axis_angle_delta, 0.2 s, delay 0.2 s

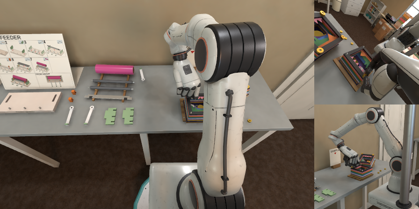R 515 0 863, 1 -1 -100, -92 -39 0, 0, tips 24 51 154, 26 81 157, 9 64 89, -14 60 80, -31 60 72. Base. Head 0 54. Camera 14 157 1473, 58 0 -81, 0 -100 0

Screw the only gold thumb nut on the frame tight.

position: 0.4 -0.2 -0.3; rotation: 0.02 -0.01 -1.00 47.8; thumb: 0.0 0.0 0.1; index: 0.0 0.0 0.1; middle: 0.0 0.0 -0.1; ring: 0.0 0.0 0.0; little: 0.0 0.0 0.0
base: 0.0 0.0 0.0
